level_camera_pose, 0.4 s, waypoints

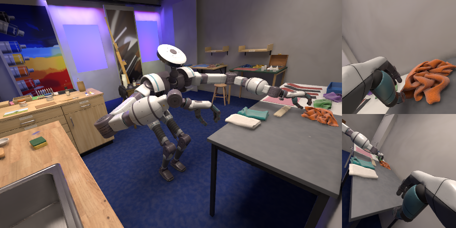R 190 421 805, 39 92 0, 92 -39 1, 40, tips 21 28 153, 30 88 154, 6 88 154. L 1041 539 1181, 59 79 -16, -77 61 20, 32, tips 22 -31 153, 30 -83 154, 6 -85 154. Base. Camera 1407, -3 41 91, 100 8 0
R548605451539592500592461501040t500500500i500500500m500500500 L760635545559579484423561520032t500500500i500500500m500500500 B500500500

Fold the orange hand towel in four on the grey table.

L764639545559579484424562520032i500498500m500501500
